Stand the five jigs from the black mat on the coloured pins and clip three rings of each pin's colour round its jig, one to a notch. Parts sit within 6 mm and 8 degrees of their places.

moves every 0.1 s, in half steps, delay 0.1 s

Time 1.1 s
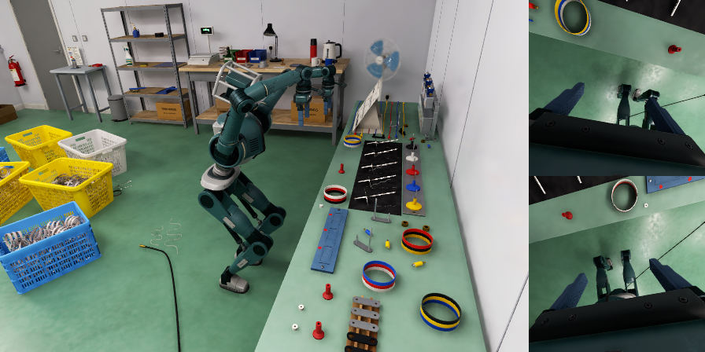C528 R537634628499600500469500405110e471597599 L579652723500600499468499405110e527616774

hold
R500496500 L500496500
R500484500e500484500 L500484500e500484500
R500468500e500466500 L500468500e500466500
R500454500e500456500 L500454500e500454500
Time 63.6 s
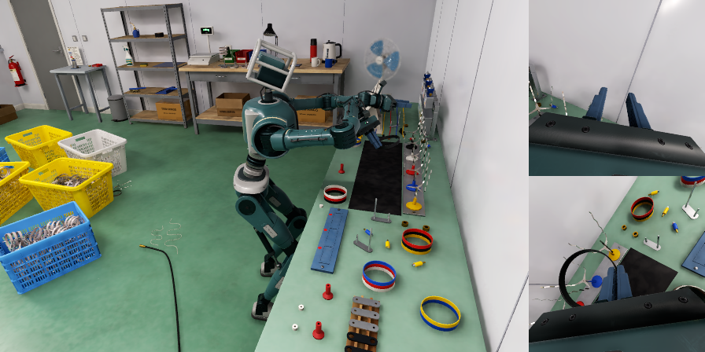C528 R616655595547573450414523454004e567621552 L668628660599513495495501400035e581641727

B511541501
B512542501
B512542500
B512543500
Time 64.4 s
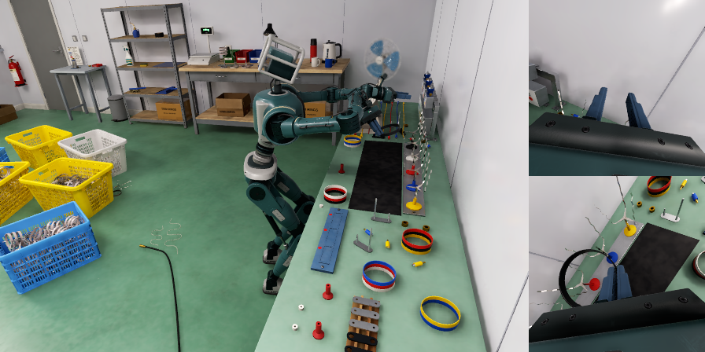C528 R627655630547573450414523454004e579621587 L679628695599513495495501400035e592641762

B512543500
B512543500
B511542500
B511542500
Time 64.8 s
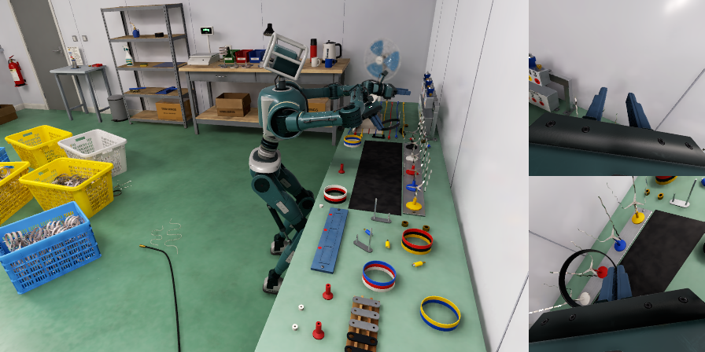C528 R633655648547573450414523454004e585621604 L685628712599513495495501400035e598641779

B512542500
B512541501
B511541501
B511541500
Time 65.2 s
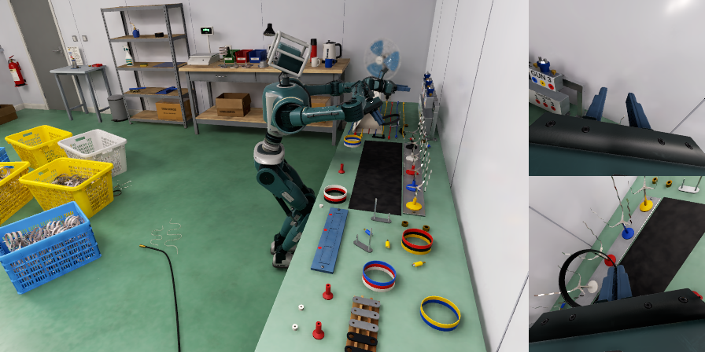C528 R639655665547573450414523454004e591621621 L691628730599513495495501400035e604641796

B511540500
B511539500
B510539500
B510539500
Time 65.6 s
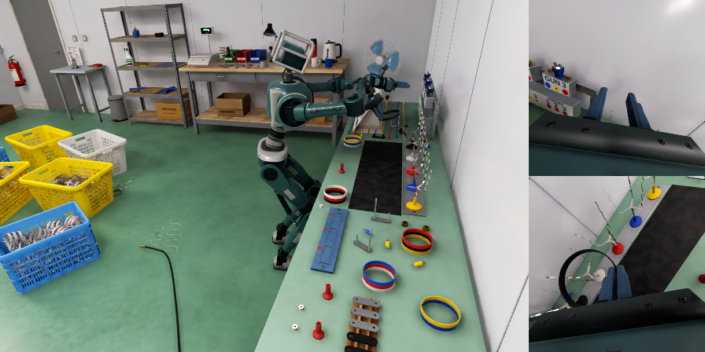C528 R645655682547573450414523454004e596621638 L696628746599513495495501400035e609641813

B510538500
B510536500
B510535500
B509535500
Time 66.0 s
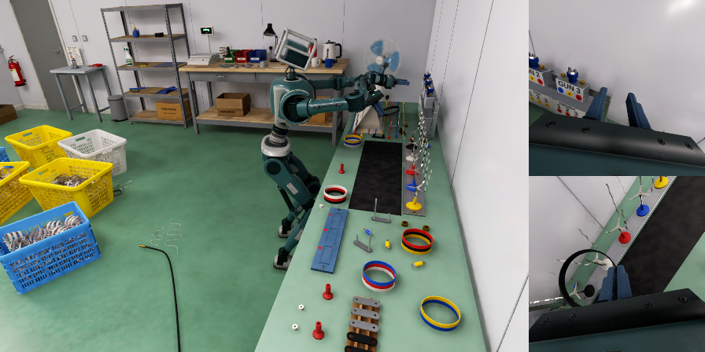C528 R650655697547573450414523454004e601621654 L701628762599513495495501400035e614641829

B509534500
B509532500
B509531501
B508530501
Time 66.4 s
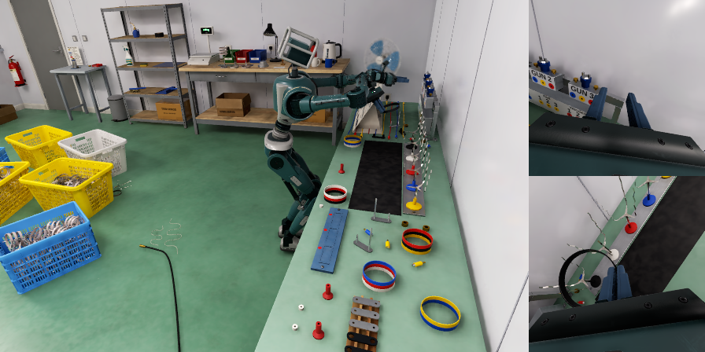C528 R654655711547573450414523454004e606621668 L706628776599513495495501400035e619641843

B508529500
B507528500
B507527500
B507525500
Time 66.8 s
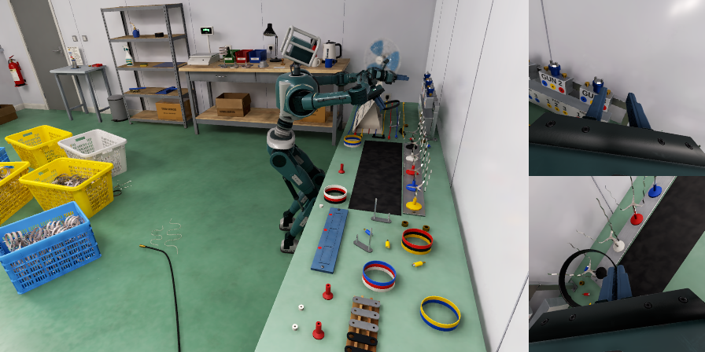C528 R658655723547573450414523454004e610621680 L710628788599513495495501400035e623641855

B507524500
B506522500
B505521500
B505519500
